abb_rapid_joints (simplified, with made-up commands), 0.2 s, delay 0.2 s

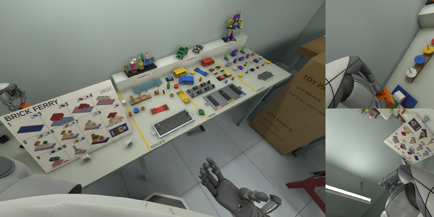R joints -43 20 -23 127 -39 62 -129, 228 -133 334, 12 28 95, 43 85 -31, 104, tips 9 -10 133, 25 112 135, 7 113 135, -11 113 131. L joints 38 114 -95 94 -6 10 116, 402 722 194, -7 -1 -100, -97 -24 7, 6, tips 17 -34 123, 19 -65 124, 7 -48 69, -11 -47 61. Torso joints 810. Base. Camera 124 16 701, 60 11 -80, 19 -98 0
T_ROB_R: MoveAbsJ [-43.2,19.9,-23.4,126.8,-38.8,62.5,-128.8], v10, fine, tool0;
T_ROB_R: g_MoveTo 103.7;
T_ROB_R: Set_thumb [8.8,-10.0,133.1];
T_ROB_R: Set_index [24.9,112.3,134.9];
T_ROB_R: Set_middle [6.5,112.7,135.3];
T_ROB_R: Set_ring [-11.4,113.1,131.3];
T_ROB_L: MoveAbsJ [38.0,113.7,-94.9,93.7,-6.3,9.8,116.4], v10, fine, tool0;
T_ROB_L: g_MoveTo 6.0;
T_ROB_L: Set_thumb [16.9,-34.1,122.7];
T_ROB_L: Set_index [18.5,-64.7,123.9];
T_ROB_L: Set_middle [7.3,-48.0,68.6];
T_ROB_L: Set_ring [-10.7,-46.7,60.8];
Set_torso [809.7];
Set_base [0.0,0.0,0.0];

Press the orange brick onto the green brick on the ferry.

T_ROB_R: MoveAbsJ [-43.2,20.0,-23.4,126.8,-38.7,62.5,-128.8], v10, fine, tool0;
T_ROB_R: Set_thumb [8.8,-9.9,133.1];
T_ROB_R: Set_index [24.9,112.2,134.9];
T_ROB_R: Set_middle [6.5,112.7,135.4];
T_ROB_R: Set_ring [-11.4,113.0,131.4];
T_ROB_L: MoveAbsJ [31.4,104.1,-91.3,85.3,-13.8,-1.6,138.7], v300, fine, tool0;
T_ROB_L: g_MoveTo 0.0;
T_ROB_L: Set_thumb [17.0,-40.2,120.6];
T_ROB_L: Set_index [19.5,-58.9,121.4];
T_ROB_L: Set_middle [7.3,-48.1,69.3];
T_ROB_L: Set_ring [-10.7,-46.8,60.4];
Set_base [0.1,-0.1,0.0];
